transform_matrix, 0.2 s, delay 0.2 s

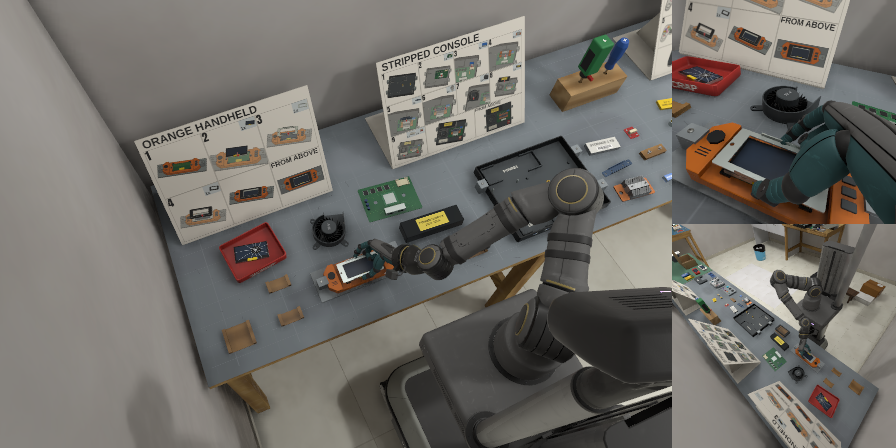R 398 233 36, 1 62 -78, 100 -2 0, 31, tips 13 8 104, 12 67 105, 5 38 53. Base. Camera -50 472 1244, 42 -17 -89, -38 -92 -1
matrix: 0.013 1.000 0.010 0.398 0.784 -0.016 0.621 0.233 0.621 0.000 -0.784 0.036; gripper: 0.031; thumb: 0.013 0.008 0.104; index: 0.012 0.067 0.105; middle: 0.005 0.038 0.053
base: 0.000 0.000 0.000

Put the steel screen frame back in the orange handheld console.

matrix: 0.013 1.000 0.010 0.398 0.784 -0.016 0.620 0.233 0.621 0.000 -0.784 0.028; gripper: 0.016; thumb: 0.014 0.029 0.101; index: 0.015 0.047 0.101
